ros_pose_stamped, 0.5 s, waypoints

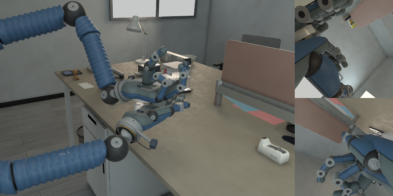R 836 333 350, 18 47 86, 25 82 -51, 45, tips 92 165 119, 46 229 155, 8 244 164, -31 232 155. L 851 331 412, 45 -17 88, -84 26 48, 64, tips 27 -29 198, 42 -120 200, 11 -119 199, -18 -65 107. Camera 968 -557 625, -21 91 -37, 97 23 2
right_pose: {position: {x: 0.8358, y: 0.3327, z: 0.3498}, orientation: {x: -0.258, y: 0.055, z: -0.148, w: 0.953}}
right_gripper: {position: 0.0448}
right_thumb: {thumb_x: 0.0921, thumb_y: 0.1654, thumb_z: 0.1185}
right_index: {index_x: 0.0464, index_y: 0.2286, index_z: 0.1545}
right_middle: {middle_x: 0.0079, middle_y: 0.2436, middle_z: 0.1638}
right_ring: {ring_x: -0.0309, ring_y: 0.2320, ring_z: 0.1547}
left_pose: {position: {x: 0.8510, y: 0.3307, z: 0.4116}, orientation: {x: 0.206, y: 0.137, z: 0.572, w: 0.782}}
left_gripper: {position: 0.0641}
left_thumb: {thumb_x: 0.0266, thumb_y: -0.0295, thumb_z: 0.1977}
left_index: {index_x: 0.0418, index_y: -0.1196, index_z: 0.1996}
left_middle: {middle_x: 0.0109, middle_y: -0.1194, middle_z: 0.1993}
left_ring: {ring_x: -0.0184, ring_y: -0.0645, ring_z: 0.1068}

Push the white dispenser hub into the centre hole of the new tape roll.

right_pose: {position: {x: 0.8373, y: 0.3403, z: 0.3722}, orientation: {x: -0.246, y: 0.073, z: -0.141, w: 0.956}}
right_gripper: {position: 0.0440}
right_thumb: {thumb_x: 0.0919, thumb_y: 0.1652, thumb_z: 0.1189}
right_middle: {middle_x: 0.0077, middle_y: 0.2416, middle_z: 0.1662}
right_ring: {ring_x: -0.0308, ring_y: 0.2296, ring_z: 0.1562}
left_pose: {position: {x: 0.8471, y: 0.3277, z: 0.3847}, orientation: {x: 0.175, y: 0.138, z: 0.576, w: 0.787}}
left_gripper: {position: 0.0636}
left_thumb: {thumb_x: 0.0263, thumb_y: -0.0295, thumb_z: 0.1977}
left_index: {index_x: 0.0419, index_y: -0.1200, index_z: 0.1994}
left_middle: {middle_x: 0.0108, middle_y: -0.1197, middle_z: 0.1991}
left_ring: {ring_x: -0.0184, ring_y: -0.0653, ring_z: 0.1062}
